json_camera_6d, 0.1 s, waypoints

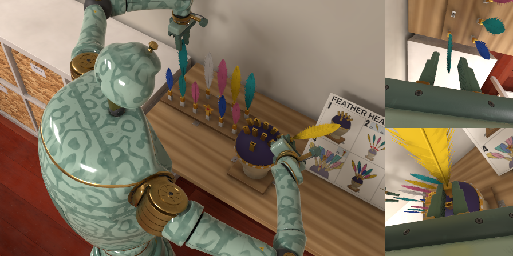R 300 40 1569, 20 -43 88, 65 73 21, 13. L -37 -315 1899, 1 62 79, -57 65 -50, 34. Base. Camera 1546, 0 -61 -79
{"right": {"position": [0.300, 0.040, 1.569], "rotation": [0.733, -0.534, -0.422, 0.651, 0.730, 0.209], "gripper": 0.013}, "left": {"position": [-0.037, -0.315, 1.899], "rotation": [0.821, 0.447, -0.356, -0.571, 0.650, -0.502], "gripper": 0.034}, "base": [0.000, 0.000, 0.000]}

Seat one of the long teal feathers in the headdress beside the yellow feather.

{"right": {"position": [0.303, 0.037, 1.575], "rotation": [0.730, -0.540, -0.419, 0.655, 0.728, 0.203], "gripper": 0.000}, "left": {"position": [-0.036, -0.309, 1.905], "rotation": [0.818, 0.449, -0.360, -0.575, 0.646, -0.502], "gripper": 0.034}, "base": [0.000, 0.000, 0.000]}
